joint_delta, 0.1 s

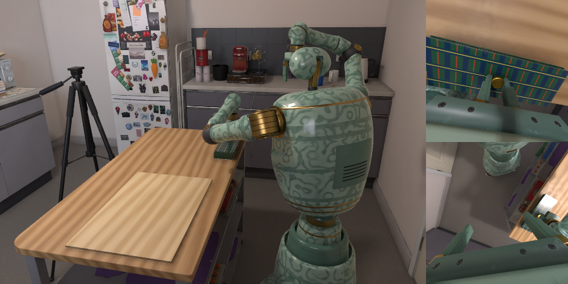R joints 151 34 -91 101 -95 135 -157, 388 -141 394, 0 0 -100, 0 100 0, 110. L joints 78 18 -58 85 113 -140 -22, 577 114 58, 5 4 -100, 77 -64 1, 23. Torso joints 223. Base. Camera -878 953 695, 83 -42 -36, -46 -89 -2

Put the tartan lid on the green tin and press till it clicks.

R500499500499500500500500 L493504508499486505486487 B500500500
